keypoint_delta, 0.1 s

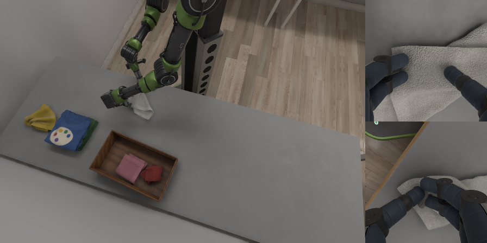R -291 1007 676, 16 94 -30, 45 -34 -82, 0, tips 0 -10 145, 12 2 145, -12 3 145. L -341 1014 522, 7 98 19, 32 -20 92, 42, tips 0 30 146, 12 -29 146, -12 -29 147. Base. Camera 1835, 1 94 34, 100 -1 0

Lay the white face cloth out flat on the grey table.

R500500500500501500500501500t500525486i500483491m500482490 L500504500502500504499501496t500500500i500500501m500500500 B500500500
